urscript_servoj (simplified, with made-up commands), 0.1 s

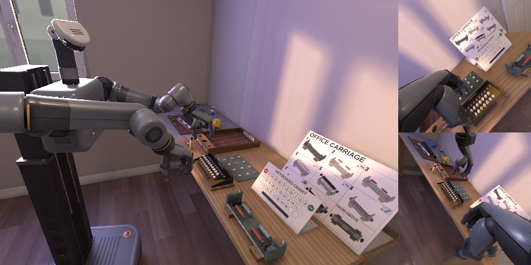R joints 63 121 -63 133 119 -42 -14, 462 -324 237, -1 -1 -100, 78 63 -1, 50, tips 17 14 124, 27 80 125, 6 80 124, -13 40 67. L joints 65 26 -53 104 35 -104 76, 585 -36 234, -1 1 -100, -100 -9 0, 48, tips 17 -14 124, 26 -79 125, 6 -79 125, -13 -40 67. Torso joints 634. Base. Camera 453 -870 630, 13 90 -41, 99 -12 5
right: servoj([1.1023, 2.1085, -1.0933, 2.3275, 2.0731, -0.7387, -0.2530])
right: rq_move(123)
right: set_thumb([0.017, 0.014, 0.124])
right: set_index([0.027, 0.080, 0.125])
right: set_middle([0.006, 0.080, 0.124])
right: set_ring([-0.013, 0.040, 0.067])
left: servoj([1.1399, 0.4468, -0.9255, 1.8097, 0.6024, -1.8093, 1.3226])
left: rq_move(128)
left: set_thumb([0.017, -0.014, 0.124])
left: set_index([0.026, -0.079, 0.125])
left: set_middle([0.006, -0.079, 0.125])
left: set_ring([-0.013, -0.040, 0.067])
set_torso([0.634])
set_base([0.000, 0.000, 0.0000])

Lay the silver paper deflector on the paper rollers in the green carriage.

right: servoj([1.1013, 2.1075, -1.0965, 2.3221, 2.0775, -0.7376, -0.2614])
right: rq_move(124)
right: set_index([0.026, 0.080, 0.125])
left: servoj([1.1416, 0.4448, -0.9272, 1.8050, 0.6017, -1.8082, 1.3215])
left: rq_move(127)
left: set_ring([-0.013, -0.040, 0.066])
set_base([-0.057, -0.003, 0.1144])
